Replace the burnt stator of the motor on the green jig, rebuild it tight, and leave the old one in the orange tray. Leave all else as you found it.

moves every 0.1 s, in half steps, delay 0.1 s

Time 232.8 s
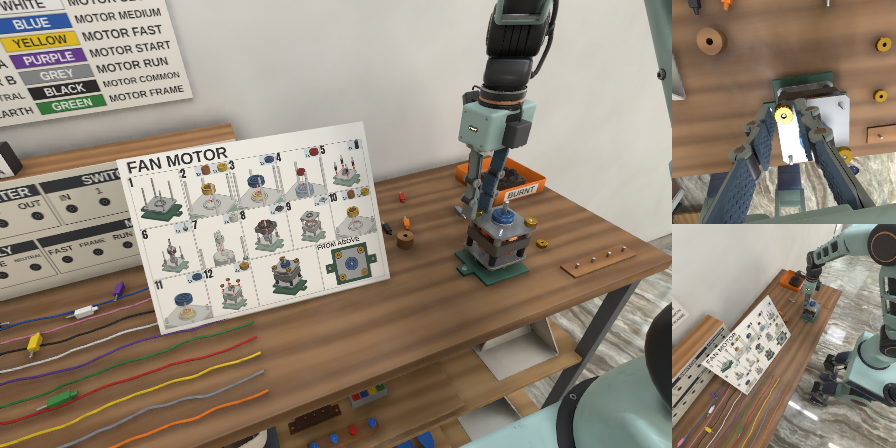C536 R560589383500600500587500549026e537464319

R500484500500384500500
R500486500500382500500
R500490500500380500500
R500492500500380500500
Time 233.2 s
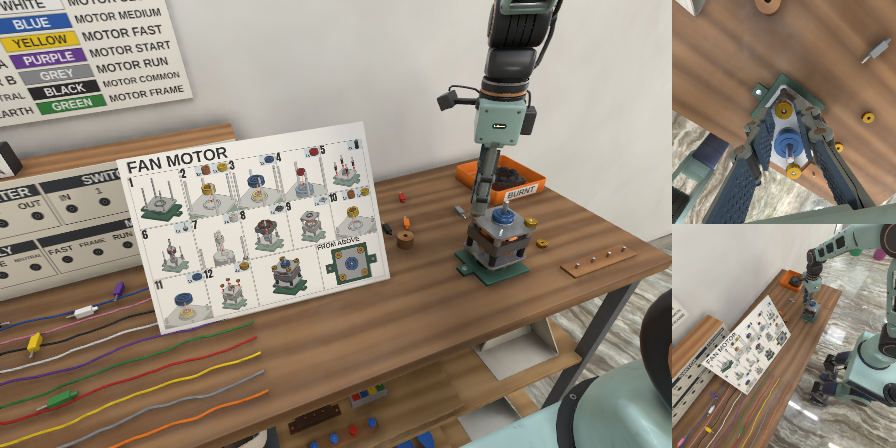C536 R560586383500600500507500600025e545461316

R500496500500382500500
R500500500500380500500
R500500500500380500500
R500500500500382500500
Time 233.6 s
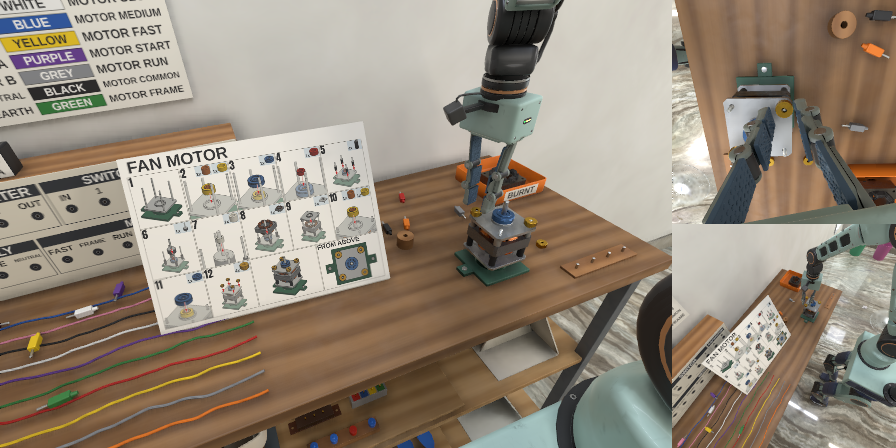C536 R560585383500600500435500576025e549460316

R500500500500382500500
R500500500500382500500
R500500500499382498500
R500500500499382498500
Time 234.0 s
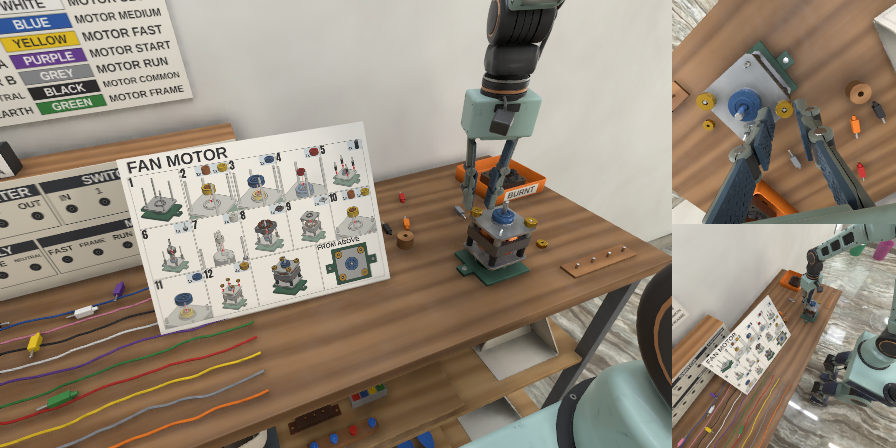C536 R560585383500600500400500496025e555459315

R500500500500382500500
R500502500500382500500
R500508500500380500500
R500514500498382501500
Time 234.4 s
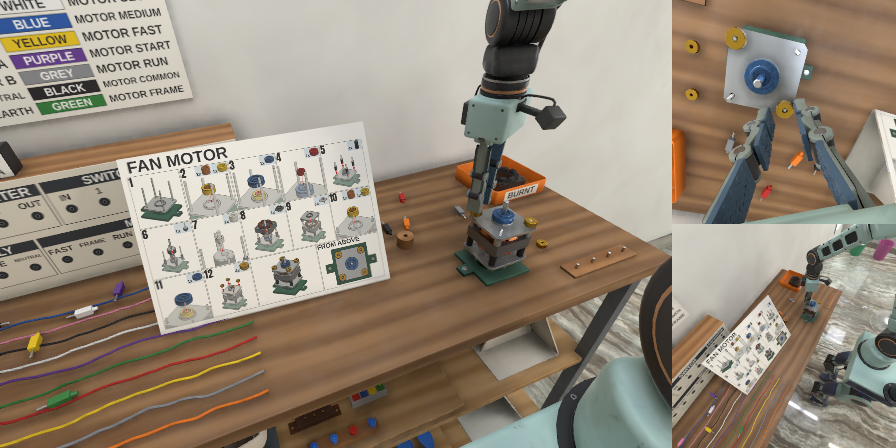C536 R560586383501600501441501419026e559459315

R500518500500382500500
R500518500500388500500
R499510498500432500500
R500504500500474500483
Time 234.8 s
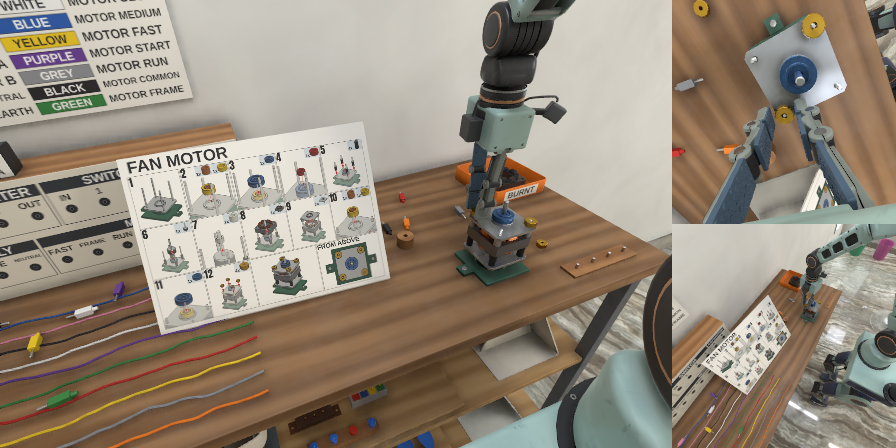C536 R560589383500600500519500402025e565461317

hold
R500500500500500500500
hold
hold
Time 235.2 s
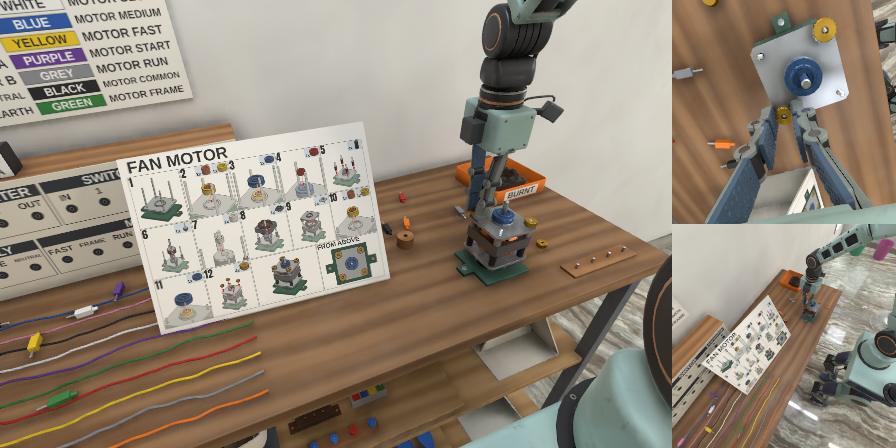C536 R560589383500600500524500403018e566461317

hold
hold
hold
R500500500500550500500
R500500500500600500500
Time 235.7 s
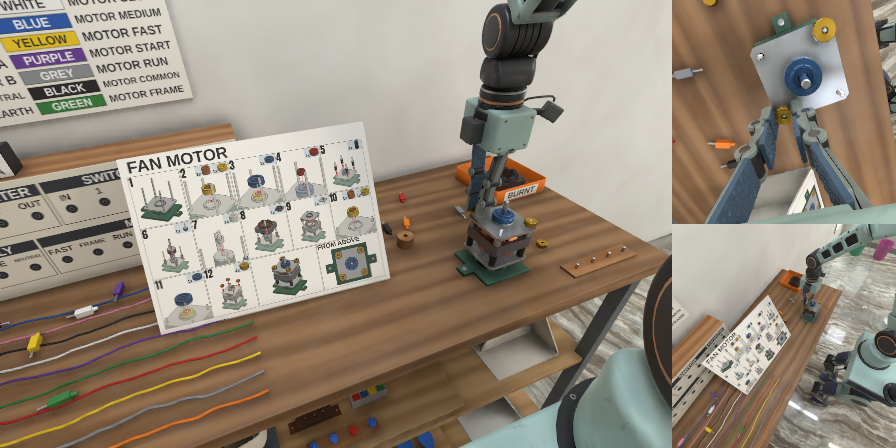C536 R560589383500600500524500403017e566461317

R500500500500616500500
R500500500500620500500
R500500500500620500500
R500500500500618500500
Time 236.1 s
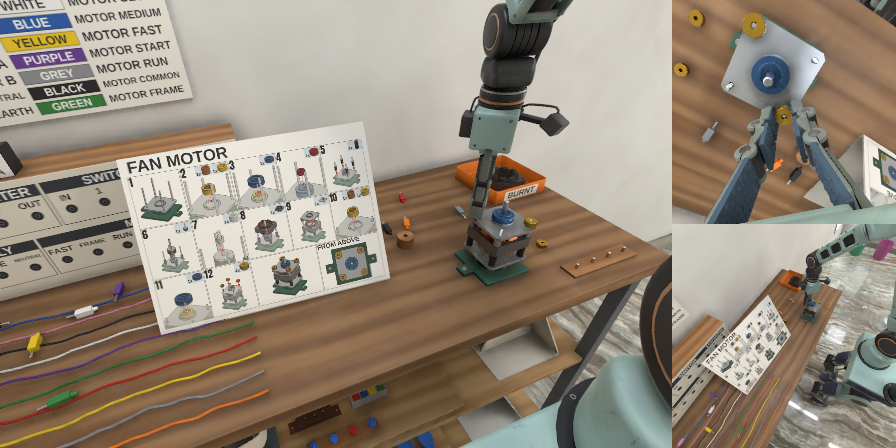C536 R560589383500600500445500416017e560461318

R500500500500620500500
R500500500500620500500
R500500500500616500500
R501500502500618500500
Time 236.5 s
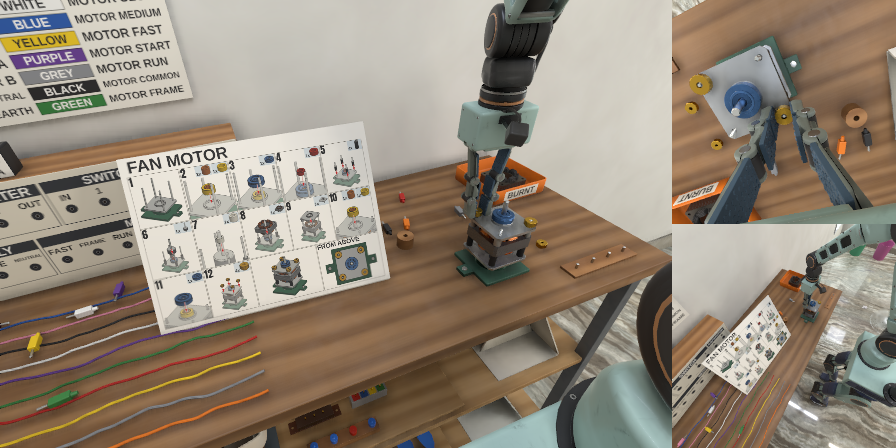C536 R560590383500600500400500490017e555461318

R501500502500620500500
R501500502500622500500
R501500502500620500500
R501500502500618500500
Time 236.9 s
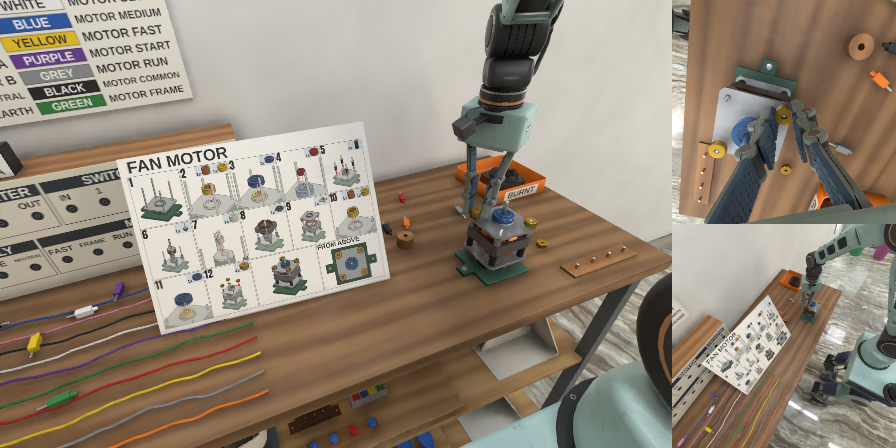C536 R560590383500600500431500572017e549461318

R501500502500620500500
R501500502502620499500
R503500501502618499500
R502500499500620500500
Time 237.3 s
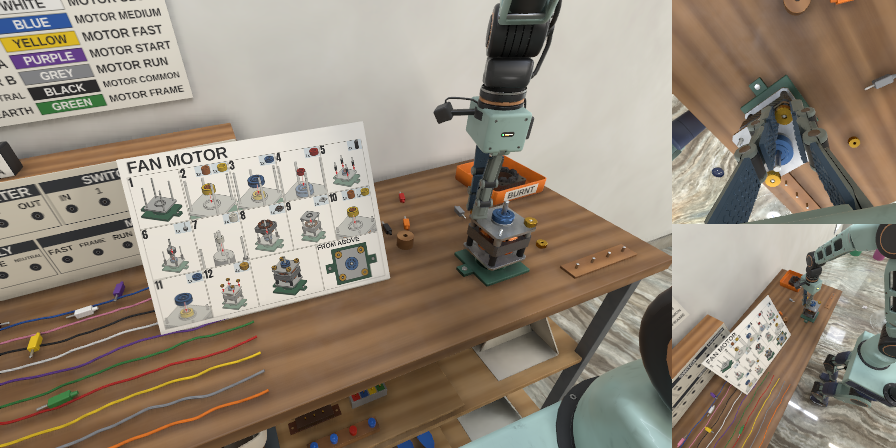C536 R560590383500600500512500599017e542462318

R502500499500620500500
R502500499499612498500e472508502
R500500500499570498500
R502500499500526500515
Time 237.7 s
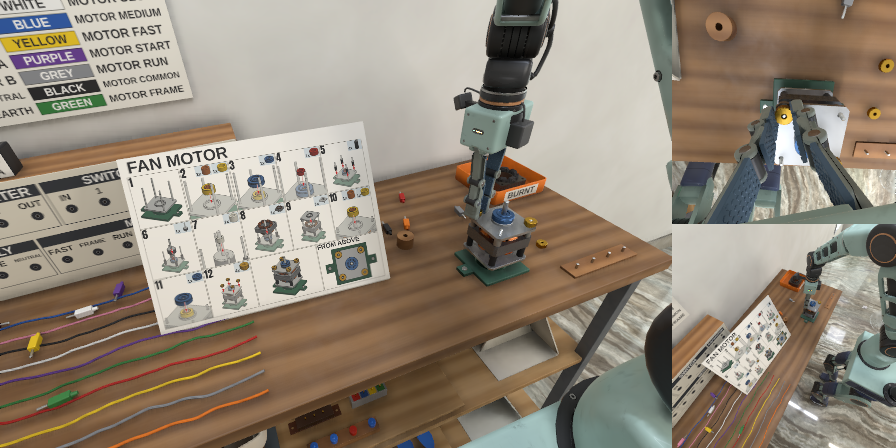C536 R560590383500600500584500554017e536464319

R502500499500504500508
hold
hold
R498498501500490500500
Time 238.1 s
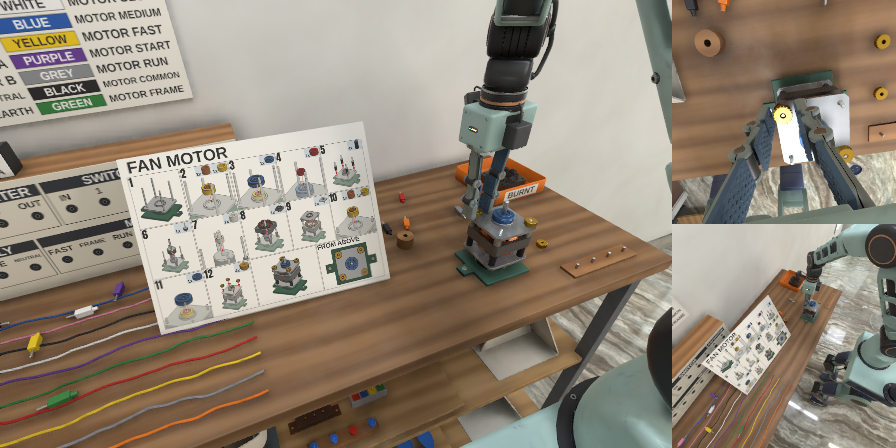C536 R560590383500600500590500543026e535464319

R500492500500450500500
R500488500499406498500
R500484500500384500500
R500484500500380500500
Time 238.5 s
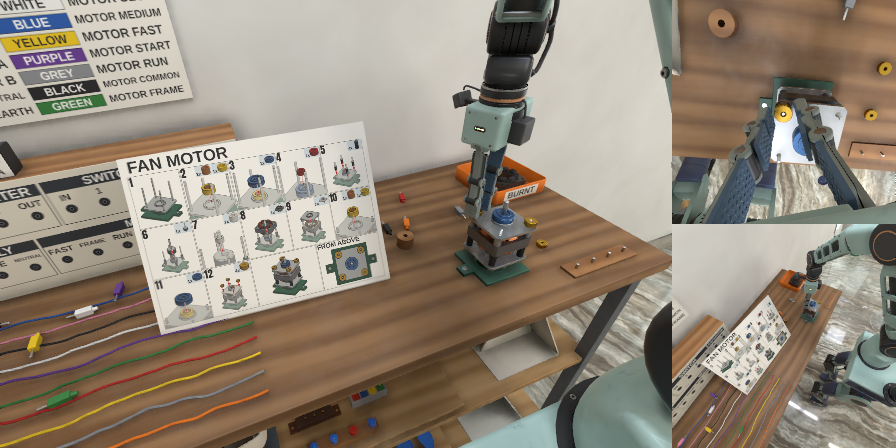C536 R560588383500600500569500573026e538463318

R500488500500382500500
R498492501500380500500
R500496500500384500500
R500500500500380500500
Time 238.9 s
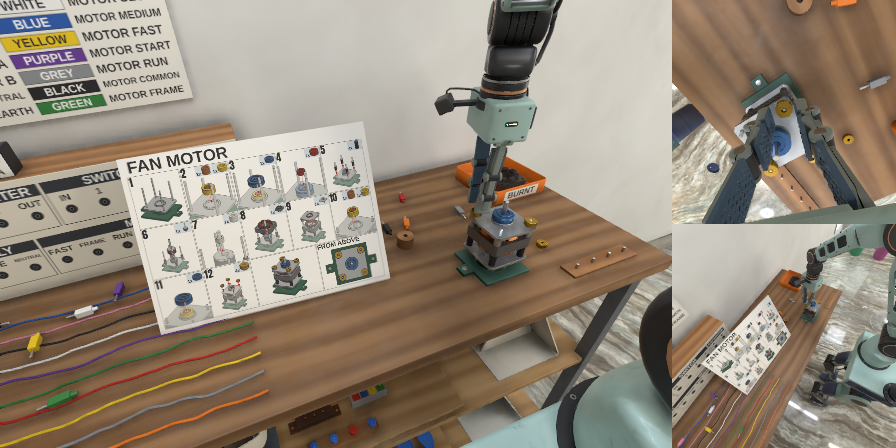C536 R560585383500600500486500599026e545460316

R500500500500380500500
R500500500499380498500
R500500500499380498500
R500500500498384501500
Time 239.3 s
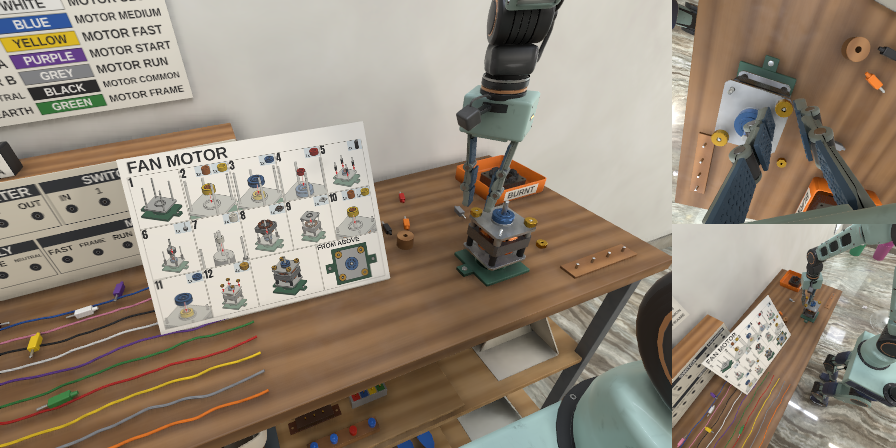C536 R560585383501600501413500550026e551460315

R500500500498380501500
R500500500500382500500
R500500500500380500500
R500502500500382500500
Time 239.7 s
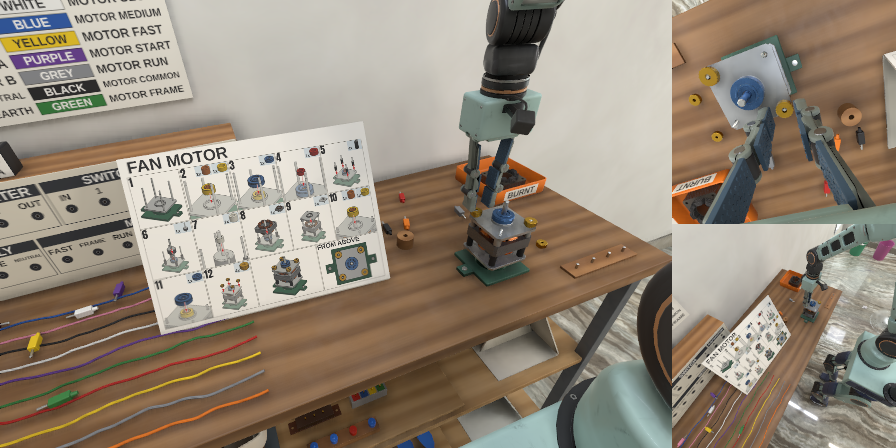C536 R560585383500600500407500464026e556459315

R500508500500384500500
R500516500500380500500
R500520500500378500500
R500518500500388500500
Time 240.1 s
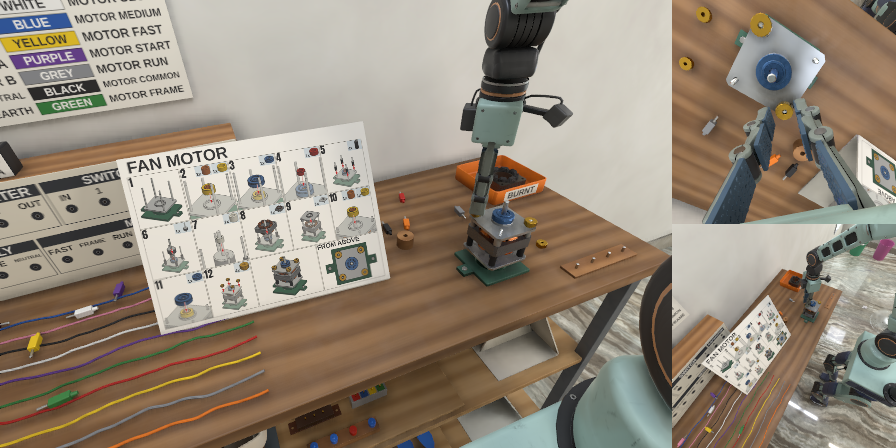C536 R560587383500600500470500405026e561460316

R500510500500430500500
R499504498500476500483
hold
R500500500500500500500
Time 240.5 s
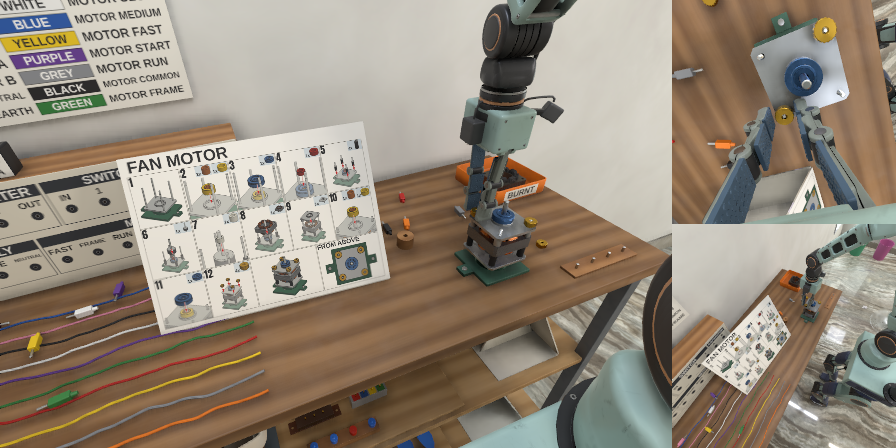C536 R560590383500600500524500403020e565461317

hold
hold
hold
R500500500500508500500
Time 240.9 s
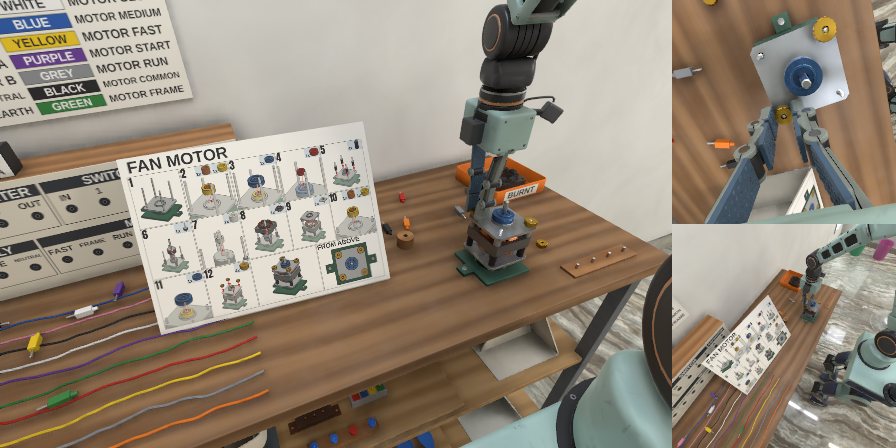C536 R560590383500600500524500403018e565461318

R500500500500550500500
R500500500500596500500
R500500500500616500500
R500500500500618500500
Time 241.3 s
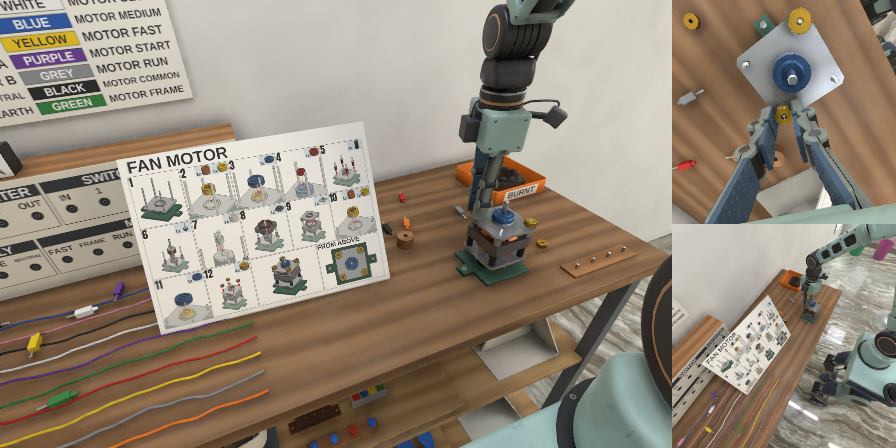C536 R560590383500600500488500401018e563461318

R500500500500618500500
R500500500500618500500
R500500500500620500500
R500500500500620500500
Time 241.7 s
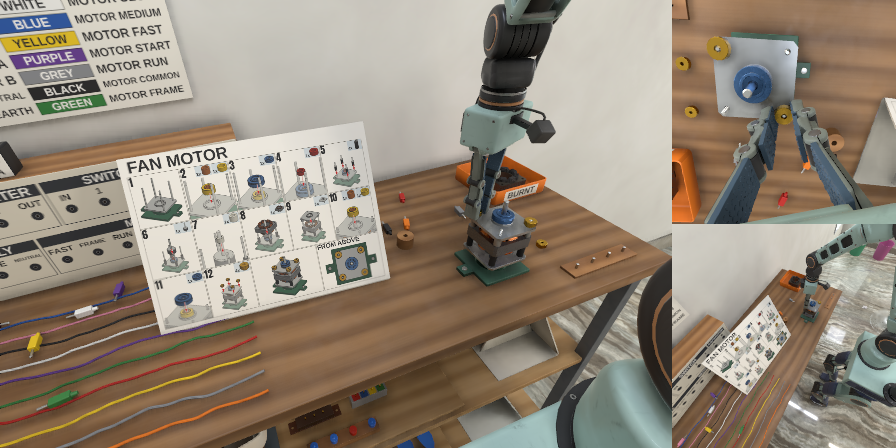C536 R560590383500600500415500447018e557461318

R500500500500620500500
R500498500500618500500
R500498500500620500500
R500498500500618500500
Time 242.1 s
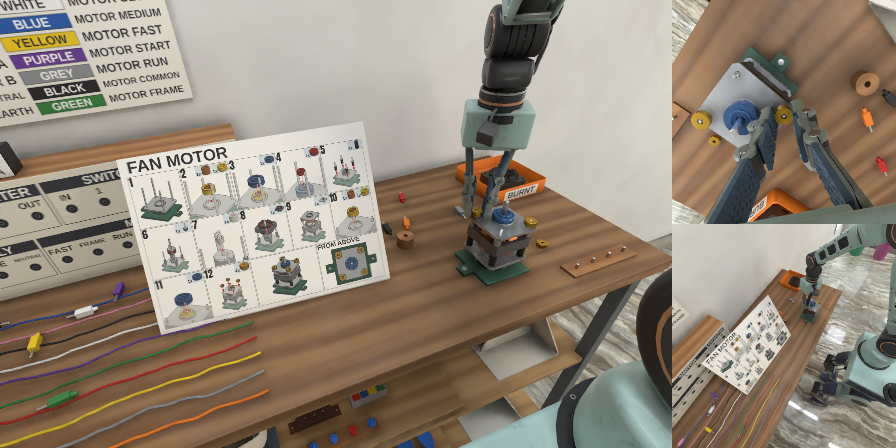C536 R560590383500600500411500545018e549461318

R500498500500618500500
R500498500500620500500
R500498500500618500500
R500498500500618500500
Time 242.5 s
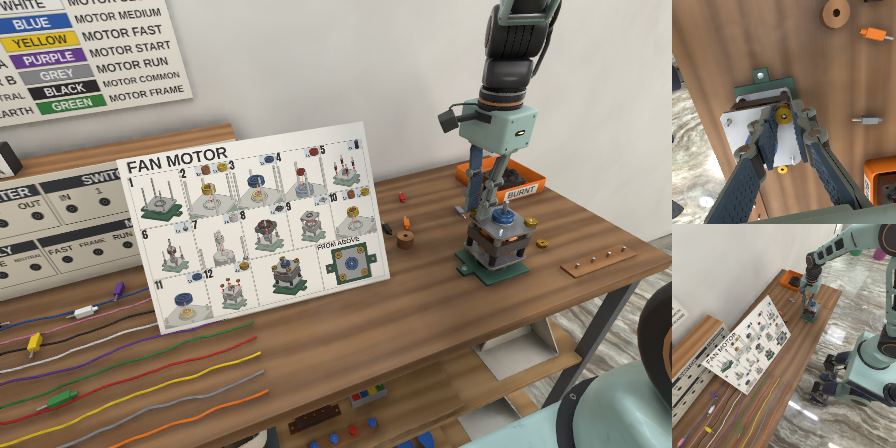C536 R560590383500600500469500595018e545462318

R500498500500616500500
R500498500500620500500
R500498500500620500500
R500498500500610500500
